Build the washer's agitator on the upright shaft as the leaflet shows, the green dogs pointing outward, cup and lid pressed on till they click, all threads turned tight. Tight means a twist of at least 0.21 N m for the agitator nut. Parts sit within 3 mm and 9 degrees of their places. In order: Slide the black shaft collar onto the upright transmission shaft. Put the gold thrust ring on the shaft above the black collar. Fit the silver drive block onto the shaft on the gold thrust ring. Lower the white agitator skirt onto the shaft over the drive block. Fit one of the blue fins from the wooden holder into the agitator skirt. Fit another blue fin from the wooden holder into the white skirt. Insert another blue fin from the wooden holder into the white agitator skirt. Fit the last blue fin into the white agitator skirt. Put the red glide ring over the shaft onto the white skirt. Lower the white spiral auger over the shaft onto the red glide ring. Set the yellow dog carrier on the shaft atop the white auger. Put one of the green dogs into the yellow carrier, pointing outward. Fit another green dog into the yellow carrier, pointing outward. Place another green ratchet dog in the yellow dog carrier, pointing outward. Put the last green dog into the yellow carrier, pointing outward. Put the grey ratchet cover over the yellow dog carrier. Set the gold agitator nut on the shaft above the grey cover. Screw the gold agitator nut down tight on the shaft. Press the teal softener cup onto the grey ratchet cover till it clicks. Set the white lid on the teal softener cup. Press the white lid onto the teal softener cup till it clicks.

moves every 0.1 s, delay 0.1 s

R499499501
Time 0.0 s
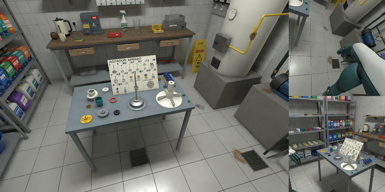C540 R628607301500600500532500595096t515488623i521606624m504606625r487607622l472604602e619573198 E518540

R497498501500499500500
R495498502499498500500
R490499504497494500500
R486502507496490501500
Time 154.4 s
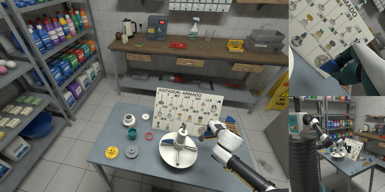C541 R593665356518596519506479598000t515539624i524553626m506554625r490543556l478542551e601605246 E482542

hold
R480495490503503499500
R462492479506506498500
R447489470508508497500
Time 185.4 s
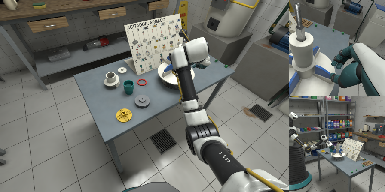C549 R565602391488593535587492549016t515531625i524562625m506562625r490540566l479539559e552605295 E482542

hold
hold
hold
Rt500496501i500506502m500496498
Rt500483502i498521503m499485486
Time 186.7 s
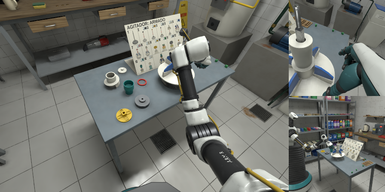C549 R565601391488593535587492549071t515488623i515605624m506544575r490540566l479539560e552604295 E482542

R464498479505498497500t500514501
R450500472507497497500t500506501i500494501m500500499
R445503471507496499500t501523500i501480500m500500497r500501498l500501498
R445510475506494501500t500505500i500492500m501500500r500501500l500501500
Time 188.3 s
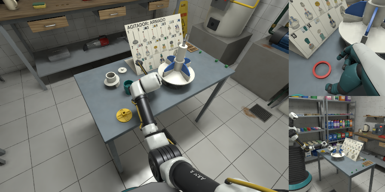C549 R510635394462582543574500567045t515505624i515588625m506544574r490541566l479539559e521615279 E482542

hold
R500498499
R497502504
R492509512
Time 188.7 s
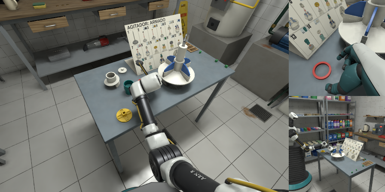C549 R510635394462582543574500567045t515505624i515588625m506544574r490541566l479539559e522615279 E482542

R488513518
R487514517
R489512513
R492511509
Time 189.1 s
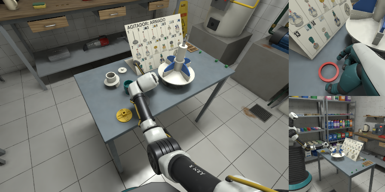C549 R506640401462582543574500567045t515505624i515588625m506544574r490541566l479539559e520611284 E482542

R494507505500500500500
hold
hold
R499499499
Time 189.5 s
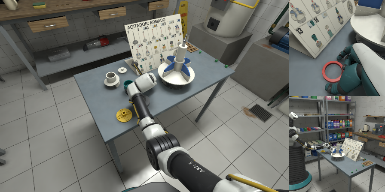C549 R504643403462582543574500567045t516505624i515588625m506544574r490541566l479539559e519609286 E482542

Rt499500500
Rt499506500i500493500
Rt499512500i500487500
Rt499512500i500487500
Rt499510500i500495500
Rt500502500
Rt500506500i501493500m500500497r500500497l500500498
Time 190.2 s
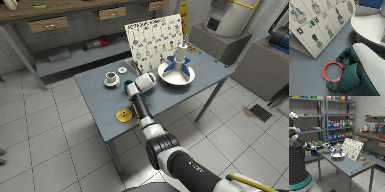C549 R504643403462582543574500567035t515512625i515580625m506544574r490541566l479539559e519609286 E482542

hold
Rt499507499i501492499m500500497r500500497l501500497
Rt499508499m500500497r500500497
Rm500500497l501501498
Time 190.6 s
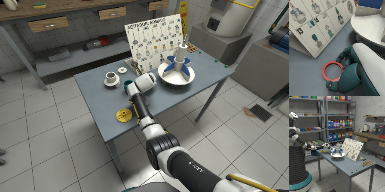C549 R504643403462582543574500567035t516511624i515579625m506544571r490541563l479539557e519609286 E482542

R500499499m500500497r500500497l500500498
hold
Rm500500497r500501497l500500498
hold
R500496499
R500490499m500501499r499501499l500501499
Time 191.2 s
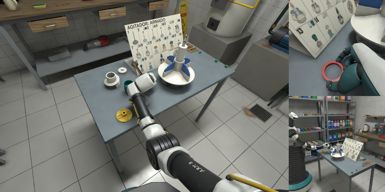C549 R504643403462582543574500567035t516511624i515579625m506544566r490541558l479540553e519609286 E482542

R500479499
R500465497500501499500t500508500i500492500l500501499
R502452495499502499500t500506500i500494500
R506444492499502498500t500505500i500494500
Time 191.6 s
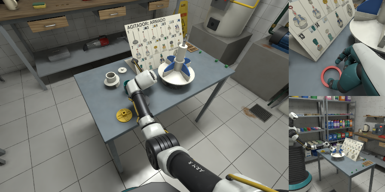C549 R505637403462582543575500566025t515519624i516573625m506545565r490542557l478541552e518609286 E482542

R512441490499502498500t500499500i500503500m500500506r500499505l500499504
R510459492499501498500
R506480496m500500506
Rm500499505r500500502l500500502
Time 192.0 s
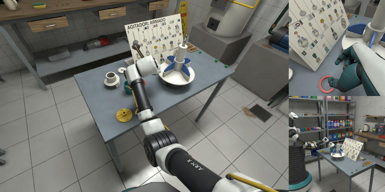C549 R508617400465583543576499565023t515520624i515572625m506544569r490541561l478540555e517607288 E482542

Rr500500502
Rr500500502l501500502
R499503496t500491500i500509500r500500502
R499518489501499499500t500486500i500514500r500500502
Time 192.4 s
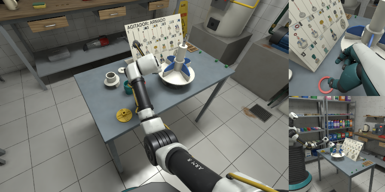C549 R508617400465584542576499565024t515519624i515574625m506543574r490541564l478540557e517606289 E482542

R498535483501498500500l500499501
R499545481501497502500r500499501
R500541485502498503500
R500526491501499503500l501500501
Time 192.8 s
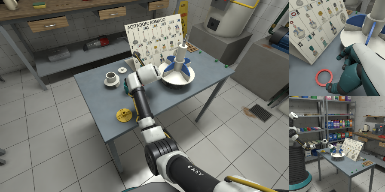C549 R508628395464583542575499566044t515506624i515587625m506543574r490541566l478539559e519612282 E482542

hold
hold
R500498499
hold
R496503505
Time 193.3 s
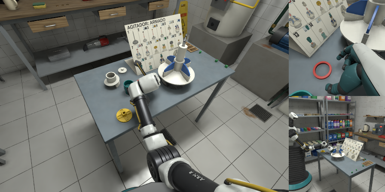C549 R508635393461582542574500567045t515505624i515588625m506543574r490540566l479539560e520615278 E482542

R491510513
R487514518501500499500
R488514517
R490512512
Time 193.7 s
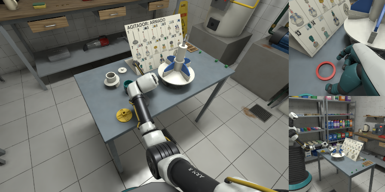C549 R506638397462582542574500567045t515505624i515588625m506543574r490540566l479539560e519612282 E482542

R492510508
R495506504
hold
hold
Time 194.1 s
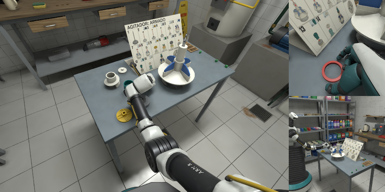C549 R503643402462582543574499567045t515505624i515588625m506543574r490540566l479539560e518610285 E482542

Rt499503500i499496500
Rt499513500i499487500
Ri500487500
Rt499511500i500494500
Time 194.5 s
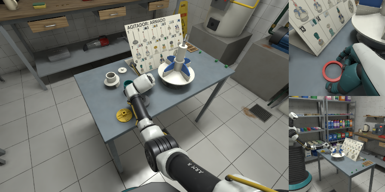C549 R502643402462582543574500567036t516511624i515581625m506543574r490540566l479539560e518610285 E482542

Rt499501500i501498500
Rt499505500i501493500m500500498r500501498l500500498
Rt499506500i501492500m500500497r500500497
Rt499507500i501491500m500500497r500500497l501500497
Rm500500497r500500497
Rm500500497r500500497l501501497
R499500499m500500497r500500497
